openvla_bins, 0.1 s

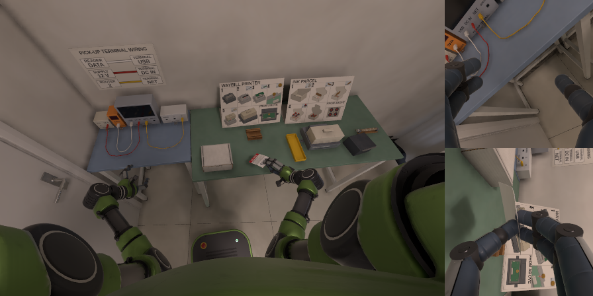R 236 78 908, -72 -46 52, -15 -63 -76, 0, tips 0 -7 144, 12 5 146, -12 5 146. L -427 134 868, -3 -41 91, 71 63 31, 84, tips 0 51 145, 12 -50 147, -12 -50 147. Base. Camera 972, 0 -51 -86

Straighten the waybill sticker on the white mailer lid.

117 120 129 128 130 131 1 128 128 128 128 128 128 128 128 128 140 120 125 131 131 140 172 128 128 128 128 128 128 128 128 128 128 128 128
